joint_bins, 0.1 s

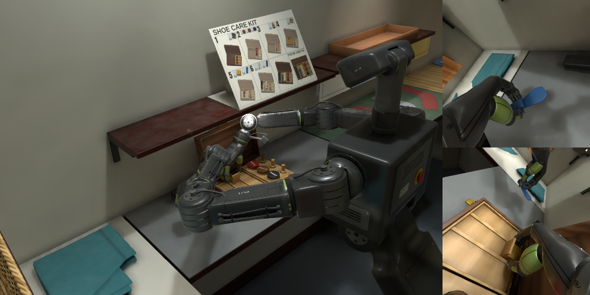R joints 76 13 -83 54 104 -59 -56, 587 11 54, 7 -1 -100, 5 100 0, 32, tips 15 22 124, 24 69 126, 7 69 126, -10 43 56, -22 42 51. L joints 77 46 -86 104 45 -99 108, 522 274 87, 1 0 -100, -60 -80 0, 19, tips 15 -29 125, 24 -63 125, 6 -64 126, -10 -43 56, -22 -42 51. Torso joints 393. Base. Camera -369 923 913, 65 -59 -48, -70 -72 -6

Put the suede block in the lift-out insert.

128 128 128 128 128 128 128 96 128 126 128 128 130 128 128 130 128 128 128 128 128 128 128 128 128 128 128 128 128 128 11 128 128 128 128 128 128 128 128 128 128 128 128 128 128 128 128 128 128 128
